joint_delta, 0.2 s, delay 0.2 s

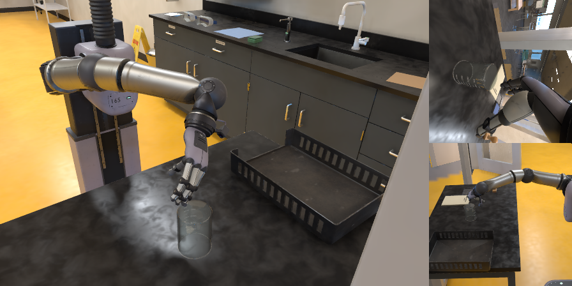R joints 110 0 57 40 77 89 -139, 656 -121 128, -21 -58 -79, 94 -33 -1, 81, tips 13 -10 103, 18 89 104, 3 90 105, -11 90 102. Torso joints 740. Camera 1108 -398 533, -67 55 -50, 62 79 3

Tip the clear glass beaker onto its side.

R477481516452488375379500t500500500
